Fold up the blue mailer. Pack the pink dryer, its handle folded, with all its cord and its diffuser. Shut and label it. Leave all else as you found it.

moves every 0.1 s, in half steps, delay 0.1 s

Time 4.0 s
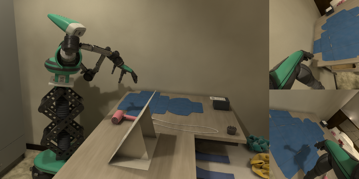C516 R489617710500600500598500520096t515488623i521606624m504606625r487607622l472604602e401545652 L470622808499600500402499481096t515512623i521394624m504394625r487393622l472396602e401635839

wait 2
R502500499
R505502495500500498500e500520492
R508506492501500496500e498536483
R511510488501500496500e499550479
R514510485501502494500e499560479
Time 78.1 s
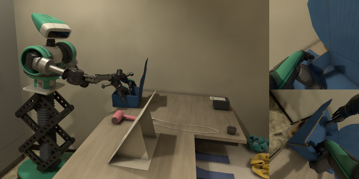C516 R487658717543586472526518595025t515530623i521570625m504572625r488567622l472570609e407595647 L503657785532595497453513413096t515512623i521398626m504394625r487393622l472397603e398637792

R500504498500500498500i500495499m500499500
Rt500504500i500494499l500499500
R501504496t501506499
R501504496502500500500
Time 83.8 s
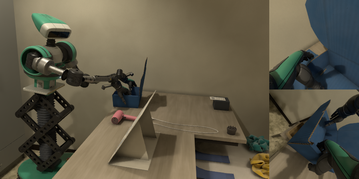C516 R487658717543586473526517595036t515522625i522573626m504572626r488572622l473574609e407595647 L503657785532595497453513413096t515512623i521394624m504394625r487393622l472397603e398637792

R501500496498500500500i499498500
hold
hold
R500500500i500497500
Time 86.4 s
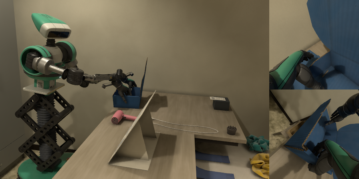C516 R490657715545585473523518596033t515521624i521571625m504568626r488566622l473569609e407595647 L503657785532595497453513413096t515512623i521394624m504394625r487393622l472397603e398637792

hold
R503502497502498500500i500495499m500496499r500498500l500498500
Rt501505499i500494499m500495499r500498500l500498500
Rt501507499m500495499l500498500
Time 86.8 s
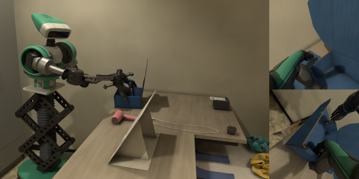C516 R491657714545586475522517596026t515526624i521569625m504567625r488564622l473566609e406596647 L503657785532595497453513413096t515512623i521394624m504394625r487393622l472397603e398637792

R500502500502500500500t501508498i500495499r500498500
Rt501510498i500495499m500496499l500498500
Rt501511497i500495499r500498500
R500500500502498499500t501511498i500494499m500496499
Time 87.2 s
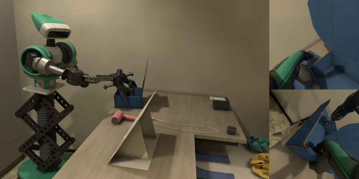C516 R491658713545586475522516596021t515529624i521566625m504564625r488562622l473564609e406596646 L503657785532595497453513413096t515512623i521394624m504394625r487393622l472397603e398637792

Rt501512497i500494499m500495499l500499500
R500500500504498499500t501512497i500493498r500498500
R500500500508496500500t502513496i499493498m501494498r500497499l500498500
R500500498513492499500t502514496i499492498m501494498
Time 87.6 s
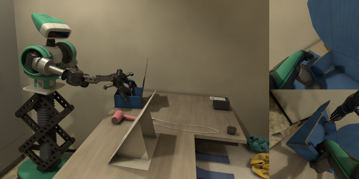C516 R491658714546587479520513597015t515532623i521563624m504563625r487561622l473563609e406597645 L503657785532595497453513413096t515512623i521394624m504394625r487393622l472397603e398637792

R499500498517490498500t502514496m501493498r500496498
R499500496519490497500t502514496i500492498
R499500496519490497500t502515495i500491497m500493497l500499500
R501502496515492498500t502516495i500491497m500492497l500498500
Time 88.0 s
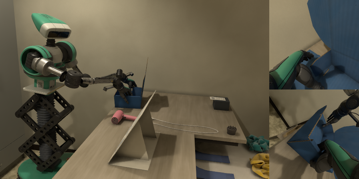C516 R491657714548587491514502599011t515535622i521561624m505561625r487560621l473561609e403600641 L503657785532595497453513413096t515512623i521394624m504394625r487393622l472397603e398637792

Rt502516495i500490497r501496499
R500500500504498499500t502516495m500492497
R500500500502500500500t502516495i499490497m500492497r501495498l500498500
Rt502516494m500492497r500495498l500498499
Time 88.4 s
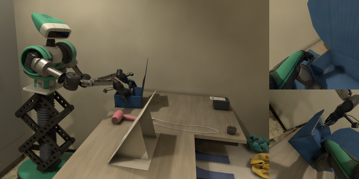C516 R491658714549587498511497599004t515539622i521558624m504559625r488559621l473560609e402602640 L503657785532595497453513413096t515512623i521394624m504394625r487393622l472397603e398637792

Rt503518493i499490496m500491496l500497499
Rt503520492i500489496m500492497
R500500500498502500500t503516495i500491497m500494498l500499500
R500502502496502499500t502510496i500494498m501495498r501496499l501499500
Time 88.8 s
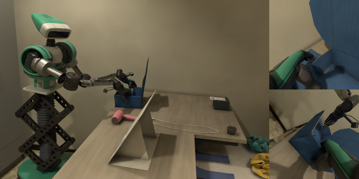C516 R491658713548588497511497599004t515539622i521558624m503558625r487558621l472558609e402602641 L503657785532595497453513413096t515512623i521394624m504394625r487393622l472397603e398637792

R500506502496502501500t501507498i499496499m501496498r501497499
R500508502496502501500t501504499i500497499
R500512500t501503499i500498499
R500518500t501502500i500499500r500498499
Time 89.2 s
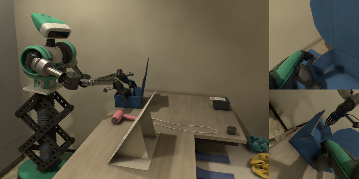C516 R491658714548587494512500599005t515537623i521557624m504557624r488557621l473558609e403601641 L503657785532595497453513413096t515512623i521394624m504394625r487393622l472397603e398637792

R500520498i500501500m500498499r500499500l499500500
R499520498t501502500m500498500
R499516498
R499516498i500499500
